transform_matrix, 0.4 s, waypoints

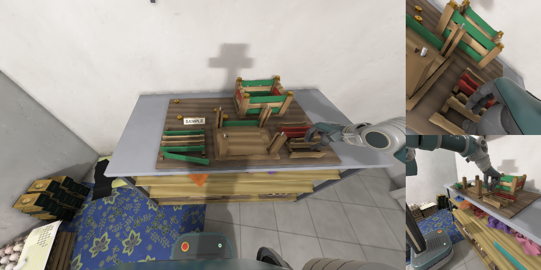R 432 -461 913, 5 -1 -100, 100 -1 5, 15, tips 15 32 125, 24 62 125, 6 62 125, -10 41 66, -22 40 59. Base. Camera 127 -31 1358, 63 0 -77, -2 -100 -2
matrix: 0.009 0.999 0.050 0.432 1.000 -0.008 -0.009 -0.461 -0.009 0.050 -0.999 0.913; gripper: 0.015; thumb: 0.015 0.032 0.125; index: 0.024 0.062 0.125; middle: 0.006 0.062 0.125; ring: -0.010 0.041 0.066; little: -0.022 0.040 0.059
base: 0.000 0.000 0.000

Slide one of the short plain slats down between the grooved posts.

matrix: 0.010 0.999 0.052 0.424 1.000 -0.009 -0.002 -0.470 -0.001 0.052 -0.999 0.868; gripper: 0.014; index: 0.024 0.061 0.125; little: -0.021 0.040 0.059
